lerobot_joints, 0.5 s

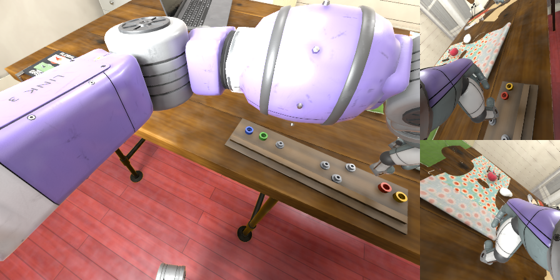R joints 145 124 -88 119 -101 78 -166, 301 -549 114, 0 0 -100, 93 -36 0, 19, tips 17 23 106, 17 71 108, 6 43 74, -10 40 66. L joints 114 -7 -84 94 60 -65 37, 391 -269 51, 1 -3 -100, -39 92 -3, 11, tips 17 -29 106, 18 -66 108, 6 -43 74, -10 -41 66. Torso joints 336. Base. Head 11 55. Camera 181 13 355, 56 11 -82, 20 -98 0
{"right_j1.pos": 144.8, "right_j2.pos": 124.5, "right_j3.pos": -88.0, "right_j4.pos": 118.8, "right_j5.pos": -100.8, "right_j6.pos": 77.9, "right_j7.pos": -166.0, "right_grip.pos": 20, "right_thumb_x.pos": 16.6, "right_thumb_y.pos": 22.9, "right_thumb_z.pos": 106.3, "right_index_x.pos": 16.7, "right_index_y.pos": 71.1, "right_index_z.pos": 107.8, "right_middle_x.pos": 6.0, "right_middle_y.pos": 43.3, "right_middle_z.pos": 74.4, "right_ring_x.pos": -10.0, "right_ring_y.pos": 40.1, "right_ring_z.pos": 66.0, "left_j1.pos": 114.4, "left_j2.pos": -6.9, "left_j3.pos": -84.0, "left_j4.pos": 94.3, "left_j5.pos": 60.3, "left_j6.pos": -65.3, "left_j7.pos": 36.5, "left_grip.pos": 12, "left_thumb_x.pos": 16.9, "left_thumb_y.pos": -28.6, "left_thumb_z.pos": 106.0, "left_index_x.pos": 17.7, "left_index_y.pos": -65.8, "left_index_z.pos": 107.5, "left_middle_x.pos": 6.3, "left_middle_y.pos": -43.4, "left_middle_z.pos": 74.2, "left_ring_x.pos": -9.7, "left_ring_y.pos": -40.5, "left_ring_z.pos": 65.7, "t1.pos": 336.1, "forward.pos": 0.0, "left.pos": 0.0, "turn_left.pos": 0.0, "pan.pos": 11.4, "tilt.pos": 55.0}

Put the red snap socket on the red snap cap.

{"right_j1.pos": 144.8, "right_j2.pos": 124.5, "right_j3.pos": -88.0, "right_j4.pos": 118.7, "right_j5.pos": -100.8, "right_j6.pos": 77.8, "right_j7.pos": -166.2, "right_grip.pos": 20, "right_thumb_x.pos": 16.5, "right_thumb_y.pos": 23.1, "right_thumb_z.pos": 107.0, "right_index_x.pos": 16.1, "right_index_y.pos": 71.0, "right_index_z.pos": 107.7, "right_middle_x.pos": 5.7, "right_middle_y.pos": 43.5, "right_middle_z.pos": 74.6, "right_ring_x.pos": -10.0, "right_ring_y.pos": 40.1, "right_ring_z.pos": 65.4, "left_j1.pos": 114.4, "left_j2.pos": -7.0, "left_j3.pos": -84.0, "left_j4.pos": 94.3, "left_j5.pos": 60.3, "left_j6.pos": -65.3, "left_j7.pos": 36.6, "left_grip.pos": 11, "left_thumb_x.pos": 16.9, "left_thumb_y.pos": -28.5, "left_thumb_z.pos": 106.0, "left_index_x.pos": 17.7, "left_index_y.pos": -65.6, "left_index_z.pos": 108.2, "left_middle_x.pos": 5.5, "left_middle_y.pos": -43.5, "left_middle_z.pos": 73.9, "left_ring_x.pos": -9.7, "left_ring_y.pos": -40.5, "left_ring_z.pos": 65.8, "t1.pos": 336.1, "forward.pos": -4.9, "left.pos": -8.8, "turn_left.pos": -0.6, "pan.pos": 11.4, "tilt.pos": 55.0}
